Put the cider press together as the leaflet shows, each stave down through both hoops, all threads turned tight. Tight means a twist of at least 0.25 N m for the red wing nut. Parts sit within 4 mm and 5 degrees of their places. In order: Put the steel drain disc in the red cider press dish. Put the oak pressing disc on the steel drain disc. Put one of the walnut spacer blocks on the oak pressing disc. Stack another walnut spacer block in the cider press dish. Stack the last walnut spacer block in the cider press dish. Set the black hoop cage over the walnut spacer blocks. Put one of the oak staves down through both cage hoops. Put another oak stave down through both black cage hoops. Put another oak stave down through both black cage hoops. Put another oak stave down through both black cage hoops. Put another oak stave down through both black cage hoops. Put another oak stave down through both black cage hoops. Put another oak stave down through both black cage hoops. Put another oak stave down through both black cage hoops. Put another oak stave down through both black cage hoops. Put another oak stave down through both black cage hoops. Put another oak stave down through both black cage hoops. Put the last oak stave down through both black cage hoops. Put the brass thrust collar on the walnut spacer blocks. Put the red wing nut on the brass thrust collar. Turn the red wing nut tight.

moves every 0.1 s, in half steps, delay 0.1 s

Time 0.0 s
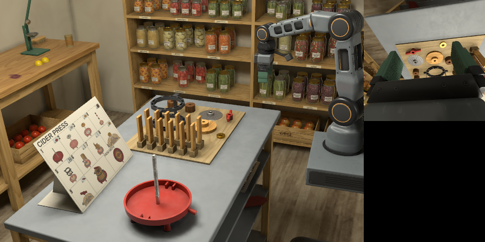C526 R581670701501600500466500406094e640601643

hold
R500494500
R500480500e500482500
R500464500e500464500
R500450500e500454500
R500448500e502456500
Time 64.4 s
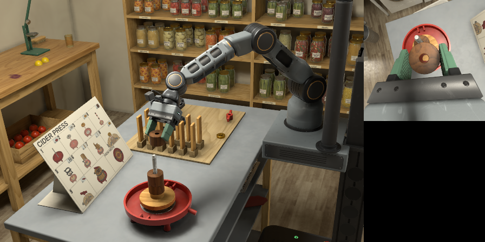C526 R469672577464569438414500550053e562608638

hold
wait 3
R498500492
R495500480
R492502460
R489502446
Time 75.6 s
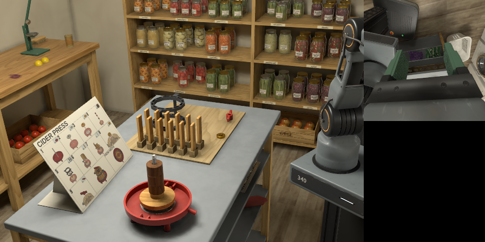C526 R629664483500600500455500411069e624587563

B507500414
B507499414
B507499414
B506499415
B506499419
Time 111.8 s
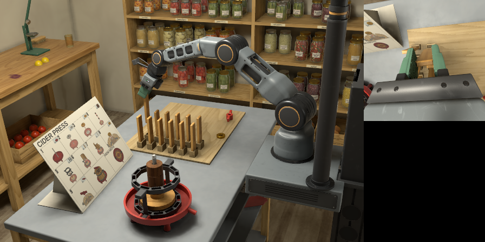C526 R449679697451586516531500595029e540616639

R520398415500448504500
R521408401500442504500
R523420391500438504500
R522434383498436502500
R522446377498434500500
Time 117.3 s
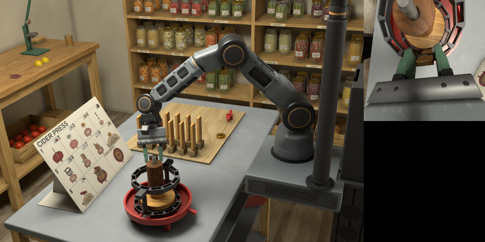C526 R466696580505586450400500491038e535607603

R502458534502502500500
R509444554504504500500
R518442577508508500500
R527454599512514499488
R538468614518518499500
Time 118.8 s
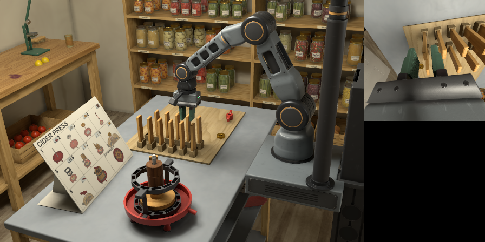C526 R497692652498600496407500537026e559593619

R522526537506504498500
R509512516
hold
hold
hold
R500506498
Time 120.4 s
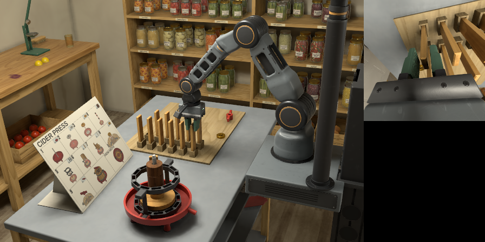C526 R501706658500600500408500540020e553598625

R500500500500500500494
R500500500500500500494
R500500500500500500495
R500500500500500500496
hold
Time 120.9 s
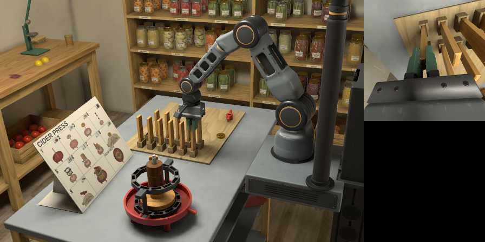C526 R501706658500600500408500540010e553598624

hold
R500498500500500500497
R500492500
R500480500
R500460498
R498442494
R491426480500496500500
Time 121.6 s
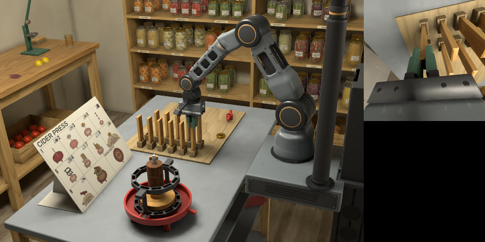C526 R501702658500600500408500540009e555596623

R484414465500492500500
R475408443502486500500
R466408426502480498500
R460414412504474498500
R453422406504470498500
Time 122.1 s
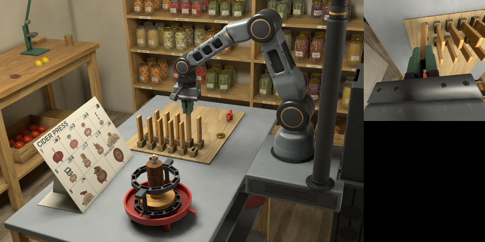C526 R496680647500600502405500531009e564590614

R453430404502468500500
R451434400502466500500
R449438394502464500500
R449444394502464500500
R447450390500462500500
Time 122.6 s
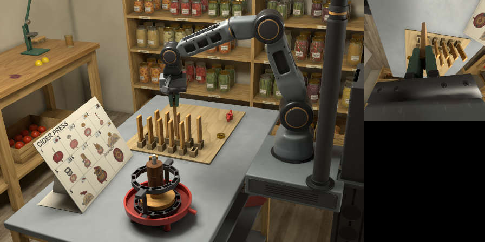C526 R483662622500600505400500502009e564589606

R447456388498462500500
R446462386498464498500
R446468386496464498500
R446476382496464498500
R448484382496466500500
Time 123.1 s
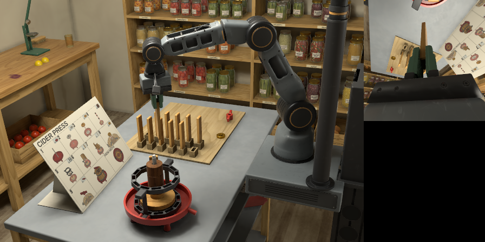C526 R469650593499600504405501470009e554593598

R450498382496470500500
R450512380496472498500
R457532392496478498500
R464546410496484500500
R477546437498490500500
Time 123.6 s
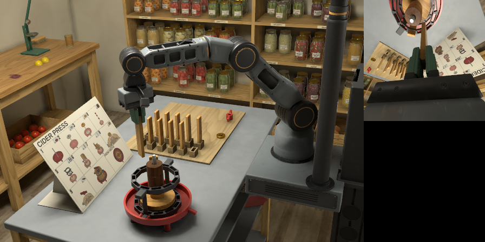C526 R456651563500600501416501446009e538606586

R486536465
R493520486
hold
hold
hold
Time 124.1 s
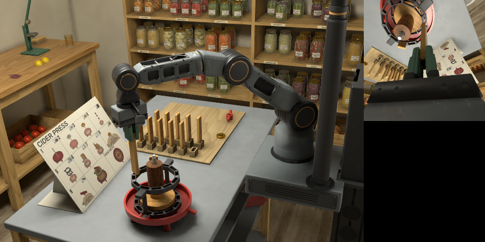C526 R453659553500600501418500442009e533613581

hold
R498502502
R498506502498498500500
R498520504
R498534504498498498500
R498548502
R498556500
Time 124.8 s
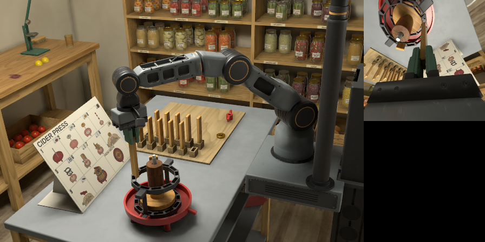C526 R453662554501600499419500441009e533613582

R500560500
R500562500
R498568500
R498574500
R500574500
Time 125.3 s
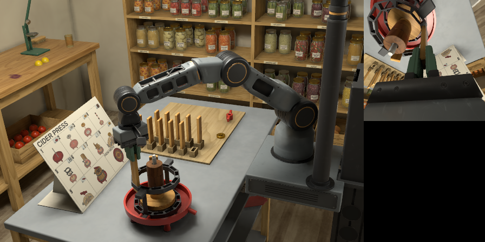C526 R452678554501600499419500441009e532615581

R500572502
R500560502
R498548502
R498532500
R500520500
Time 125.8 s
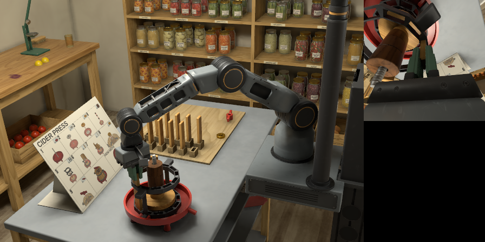C526 R452695554501600499419500441009e529619580

hold
hold
R498504502500500500509
hold
hold
hold
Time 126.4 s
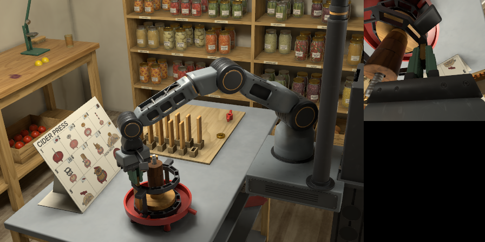C526 R452698554501600499419500441012e528620580

hold
hold
R500496498
R500488500
R502474502
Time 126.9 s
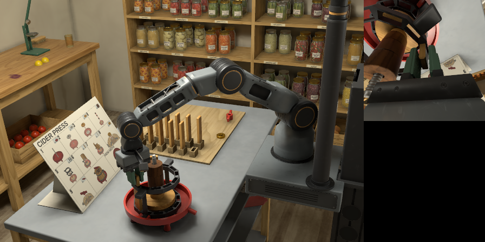C526 R452698554501600499419500441018e528620580

R504450510
R509428522500502500500
R518414547500506500500
R530418573502512500508
R539432596502520500500
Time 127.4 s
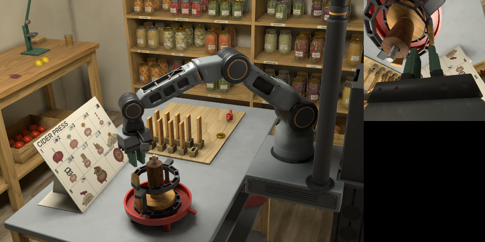C526 R455682561501600499417500444018e533612583

R547446610500524500500
R552462618500528500500
R554472622502532500500
R554482622502534498500
R556488623500534498500
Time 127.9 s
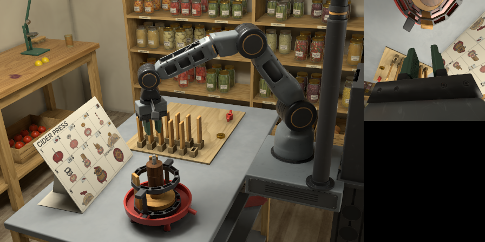C526 R468670590500600500406500465026e548597596

R556496627500536500500
R556502625502536500500
R556508623502538498500
R556514623502538498500
R558522623500536500500
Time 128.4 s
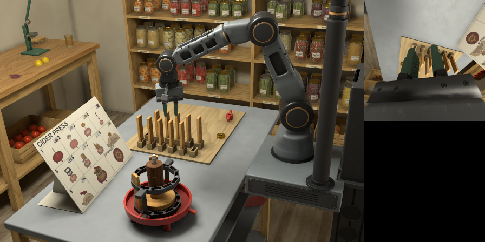C526 R483670621500600500400500496026e560591606

R556528621500534500500
R556534619500534500500
R554540618502532500500
R552548616502530500500
R549556612500526500500
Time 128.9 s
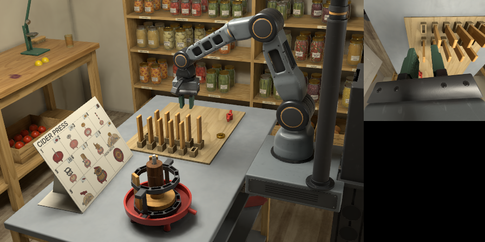C526 R497678652500600500403500526026e565590614

R545568602500520498500
R538572586502516498500
R527562561
R516546537
R507526516
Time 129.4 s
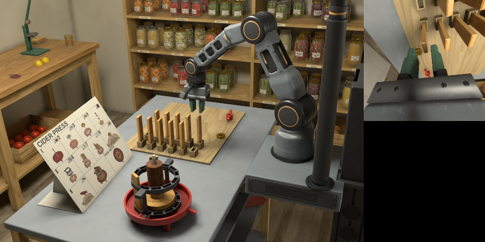C526 R507694673500600499408500539026e560595627

hold
hold
hold
R500504500500502502500
R502510500
R502524500
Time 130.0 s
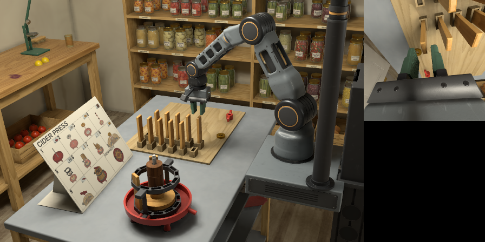C526 R508696674500600500408500539026e559596628

R502534500
R500538500
R500536500
R500526500
R500514500500500500494
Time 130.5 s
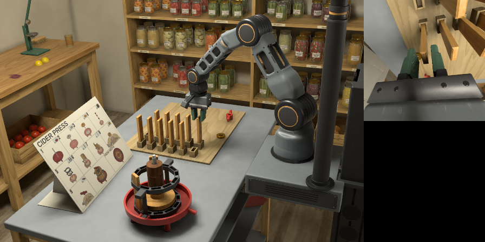C526 R508704674499600500408500540026e557599631

hold
hold
R500500500
hold
R500500500500500500494
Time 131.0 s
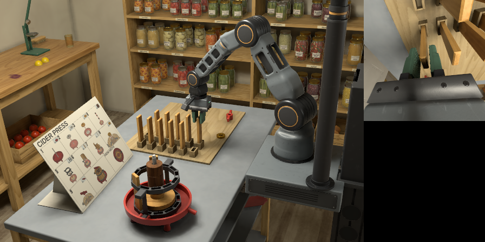C526 R508706674499600500408500540020e556599632

hold
R500500500500500500495
hold
R500500500500500500497
hold
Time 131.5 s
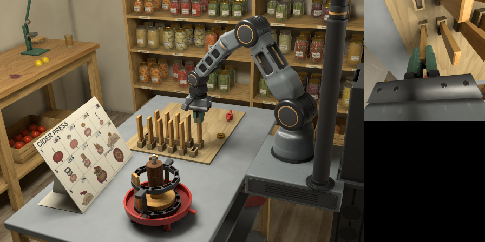C526 R508706674499600500408500540010e556599632

hold
R500498500500500500497
R500492500
R500480500
R500460498
R498442492
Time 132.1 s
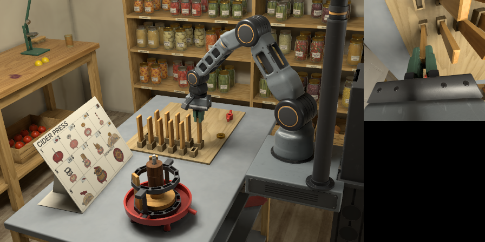C526 R508704674499600500408500540009e557599631

R489424477
R480412459498496500500
R469410435498492500500
R458414418498490500500
R451424404498488500500
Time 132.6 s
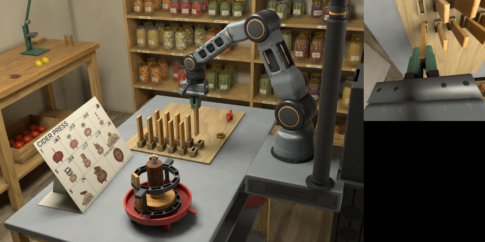C526 R504685666499600499407499538009e563592622

R447432400496484500500
R445438397496484500500
R443442393496484500500
R443450389496482500500
R441458389498482502500
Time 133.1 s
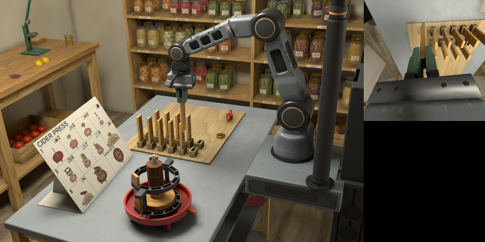C526 R490667640499600498403500525009e565589611

R438462387498482502500
R438466383498482500500
R438472383500482500500
R438480383502482500500
R438486383502482500500
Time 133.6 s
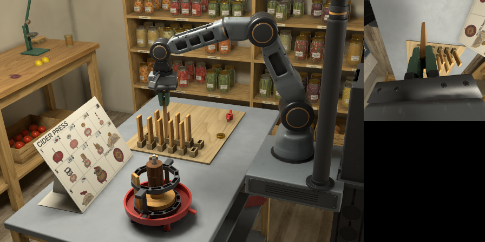C526 R475657611499600497400500509009e558591604

R436490383500482500500
R436496383500484500500
R438502383502486500500
R442508387502490502500
R447514396500492502500
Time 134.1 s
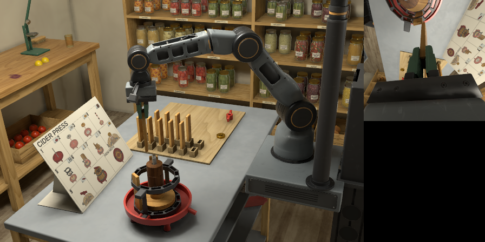C526 R458655581500600499400500495009e542601594

R460514422500494502500
R474512451
R487506477
R496504492498500500500
hold
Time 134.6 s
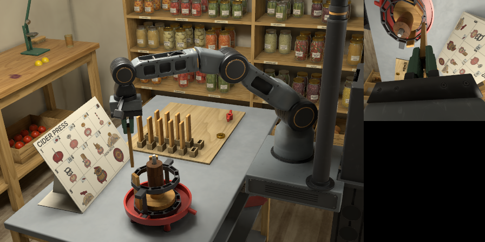C526 R449657563499600500400499490009e532613585

hold
R500502500
R498508498
R500524498500498498500
R500540498
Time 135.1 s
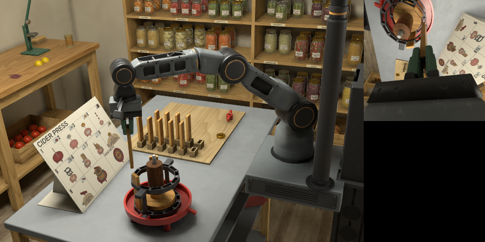C526 R449658563499600500400499490009e531614585

R500552500
R500558500
R500560500
R500562500
R498568500
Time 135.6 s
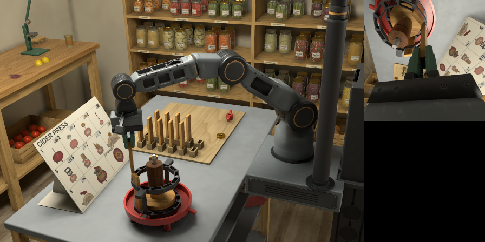C526 R449671563500600500401500490009e531614585

R500574500
R500576500
R500570500
R500560500
R500550500
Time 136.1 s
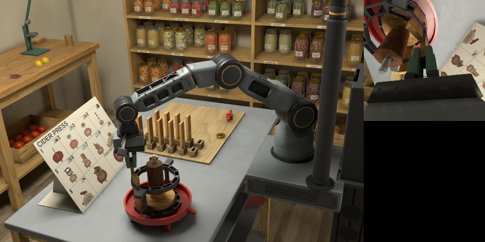C526 R449690563500600500401500490009e528618584

R500532500
R500520500
hold
hold
R500500500
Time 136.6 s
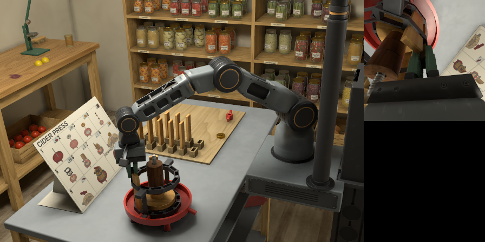C526 R449697563500600500401500490009e527620584

hold
hold
hold
R500500500500500500509
hold
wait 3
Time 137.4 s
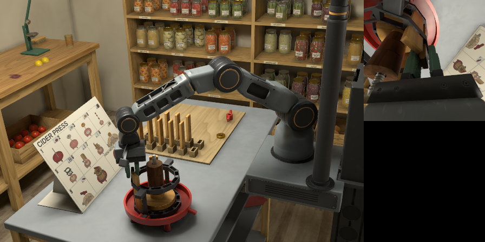C526 R449697563500600500401500490018e527620584

R500492500
R500482502
R502456510
R507432522500502500500
R516418547500504500500
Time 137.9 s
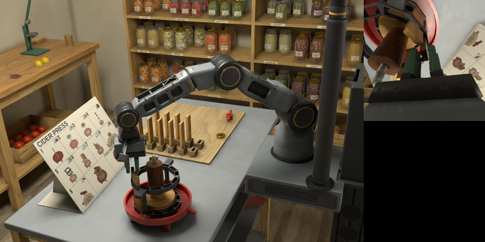C526 R449691564500600500401500490018e528618584

R530420575500508500508
R539432600498512498500
R544446616498516498500
R546464624498518500500
R550476628500520500500
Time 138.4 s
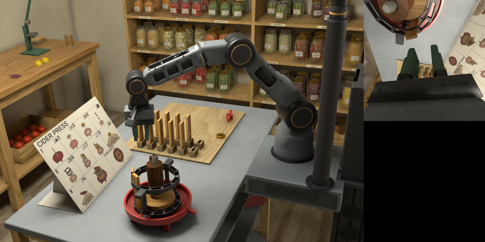C526 R458674586500600498400500500026e539604594

R550490628500520498500
R550498628500522498500
R550508630500522500500
R550516628502522500500
R548526626502520498500
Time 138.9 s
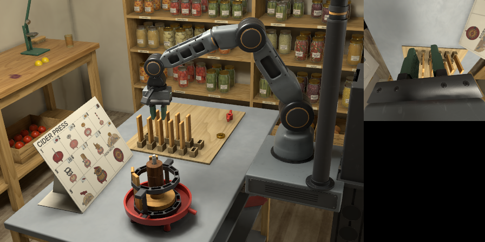C526 R472672619499600497402500518026e551595607

R548534626504520498500
R548544624504520500500
R548552618504518500500
R543566608502516498500
R539574596502512498500
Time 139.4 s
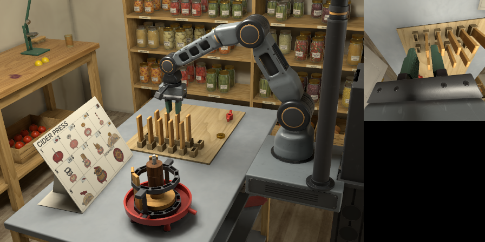C526 R484683650500600499406500535026e554595617

R529568571502508500500
R518550541
R507528518
hold
hold
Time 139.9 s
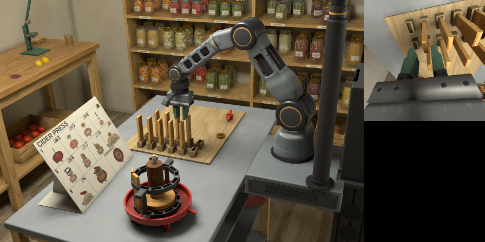C526 R490695663500600500408500539026e551599625

hold
R498504500
R498512500
R500526500
R500536498
R500538500
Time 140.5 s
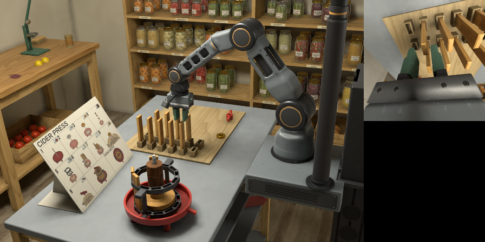C526 R490698663500600500408500539026e550600626

R500536500
R500528500
R500514500500502500494
R500506500
hold
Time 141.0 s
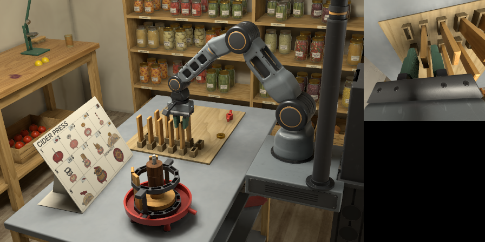C526 R490706663500600500408500540026e547603628

hold
R500498500500500500494
R500498500500500500494
R500500500500500500494
R500500500500500500495
